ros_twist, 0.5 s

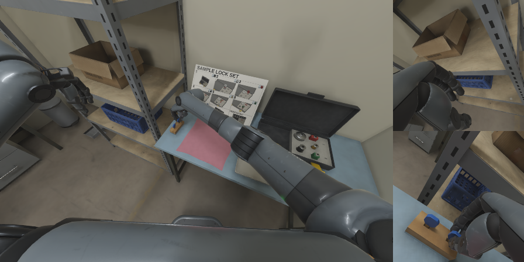R 664 135 58, 0 1 -100, 44 90 0, 3, tips 17 35 124, 24 56 125, 6 54 125, -13 40 67. L 459 402 341, -1 0 -100, -94 -34 1, 34, tips 17 -22 124, 26 -72 125, 6 -72 124, -15 -72 121. Base. Camera 125 3 644, 61 3 -79, 4 -100 0

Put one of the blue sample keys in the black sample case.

right_twist: {linear: {x: 0.000, y: 0.000, z: 0.032}, angular: {x: 0.00, y: 0.00, z: 0.00}}
right_gripper: {position: 0.000}
right_thumb: {thumb_x: 0.003, thumb_y: 0.031, thumb_z: -0.010}
right_index: {index_x: -0.001, index_y: -0.007, index_z: -0.004}
right_middle: {middle_x: 0.000, middle_y: -0.006, middle_z: -0.006}
right_ring: {ring_x: 0.000, ring_y: 0.000, ring_z: -0.010}
left_twist: {linear: {x: 0.000, y: 0.000, z: 0.000}, angular: {x: 0.00, y: 0.00, z: 0.00}}
left_gripper: {position: 0.034}
left_thumb: {thumb_x: 0.000, thumb_y: 0.000, thumb_z: 0.000}
left_index: {index_x: 0.000, index_y: 0.000, index_z: 0.000}
left_middle: {middle_x: 0.000, middle_y: 0.000, middle_z: 0.000}
left_ring: {ring_x: 0.000, ring_y: 0.000, ring_z: 0.000}
cmd_vel: {linear: {x: 0.000, y: 0.000}, angular: {z: 0.000}}
